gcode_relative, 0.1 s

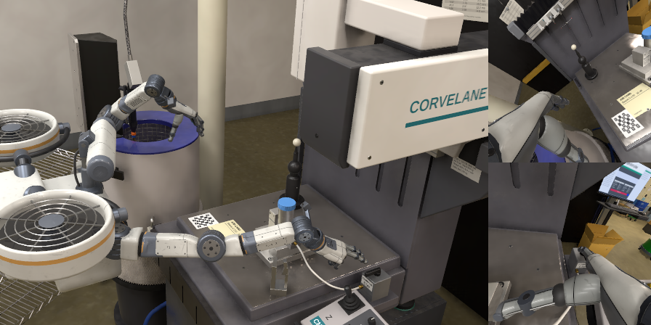R 664 -405 68, 20 30 -93, 87 -49 3, 96, tips 92 -24 86, 27 143 97, 5 153 102, -10 43 56, -22 41 51. L 431 170 302, 0 0 -100, -100 0 0, 96, tips 15 12 123, 21 -106 124, 4 -106 125, -13 -107 122, -28 -104 102. Camera -275 -1460 1118, 45 77 -46, 87 -49 4

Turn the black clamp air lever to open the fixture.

T1 G91 G1 X0.0 Y-0.2 Z-9.1 A-0.1 B0.0 C-0.2 S96.0
